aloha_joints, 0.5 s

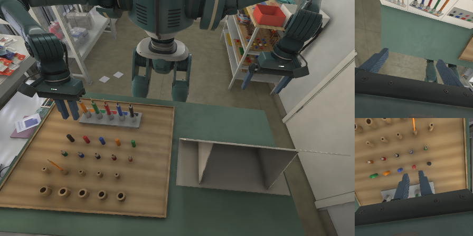R joints 99 47 -100 97 -97 75 -129, 540 -227 968, 28 0 -96, 1 -100 0, 22. L joints -18 117 18 107 114 -81 24, 393 396 1043, 0 0 -100, 0 -100 0, 110. Torso joints 380. Base. Camera 842 98 1420, -60 3 -80, -7 99 9
[-0.316, 2.049, 0.321, 1.875, 1.997, -1.412, 0.422, 1.00, 1.728, 0.823, -1.746, 1.700, -1.689, 1.318, -2.253, 0.20, 0.380, 0.000, 0.000, 0.000]

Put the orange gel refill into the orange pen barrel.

[-0.315, 2.049, 0.321, 1.875, 1.997, -1.412, 0.422, 1.00, 1.640, 0.568, -1.705, 1.104, -1.629, 1.262, -2.595, 0.20, 0.380, 0.000, 0.000, 0.000]
